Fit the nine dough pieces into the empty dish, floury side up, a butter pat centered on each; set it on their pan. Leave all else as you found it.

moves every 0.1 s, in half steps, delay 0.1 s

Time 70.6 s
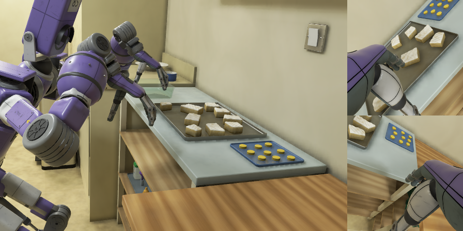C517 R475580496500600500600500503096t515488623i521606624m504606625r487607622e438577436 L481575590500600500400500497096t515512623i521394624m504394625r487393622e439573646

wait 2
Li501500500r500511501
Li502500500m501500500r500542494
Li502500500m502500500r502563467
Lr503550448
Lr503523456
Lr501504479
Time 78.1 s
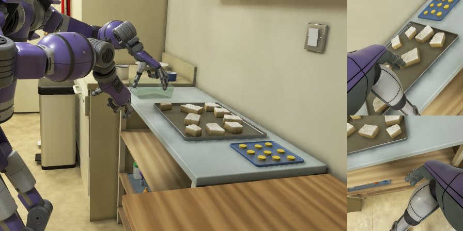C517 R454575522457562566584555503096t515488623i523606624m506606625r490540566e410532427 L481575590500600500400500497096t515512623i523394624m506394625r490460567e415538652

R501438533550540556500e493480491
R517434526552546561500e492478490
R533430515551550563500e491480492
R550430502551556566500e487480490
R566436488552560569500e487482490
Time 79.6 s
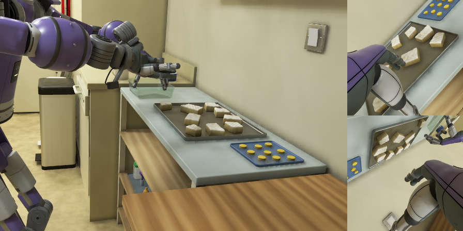C517 R504546493599515497499520598096t515488623i523606624m506606625r490540566e403516422 L481575590500600500400500497096t515512623i523394624m506394625r490460567e415539652

R495534443566568565500e495478497
R485538451563566561500e495486497
R476532458560564555500e496486500
R472534465554560549500e497490501
R469526470550560544500e497490501
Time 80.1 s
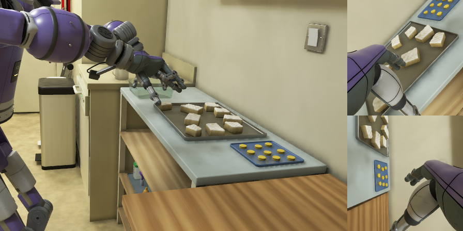C517 R499557478561575474559480578096t515488623i523606624m506606625r490540566e402511421 L481575590500600500400500497096t515512623i523394624m506394625r490460567e415538652

R466526475544556540500e495488497
R465520481538554537500e495490497
R467518485533548534500e497490498
R469512489529544529500
R473512491523538523500
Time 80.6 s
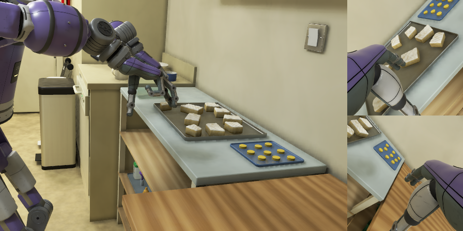C517 R489564473522596485592484536096t515488623i523606624m506606625r490540566e401509421 L481575590500600500400500497096t515512623i523394624m506394625r490460567e415539652

R475512492518532520500
R478506494515526518500e498490499
R483504497511520513500
R489502498507514509500
R496504500504508505500
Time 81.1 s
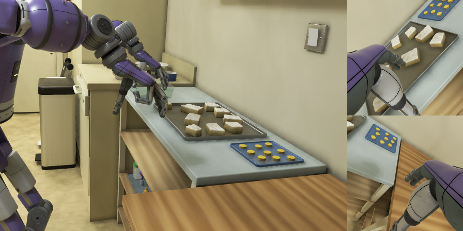C517 R482566471502600499600498507096t515488623i523606624m506606625r490540566e400508421 L481575590500600500400500497096t515512623i523394624m506394625r490460567e415539652

hold
hold
hold
B503500502
B512500508
B525500515
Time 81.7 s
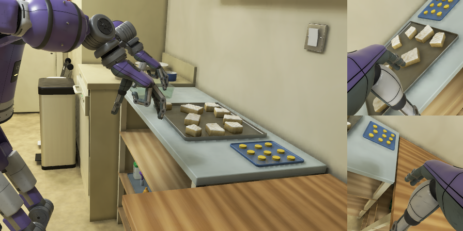C517 R482567471500600500600500503096t515488623i523606624m506606625r490540566e401508421 L481575590500600500400500497096t515512623i523394624m506394625r490460567e415539652

B537500523
R509504501 B547500529
B554500533
B560500537
B563501540
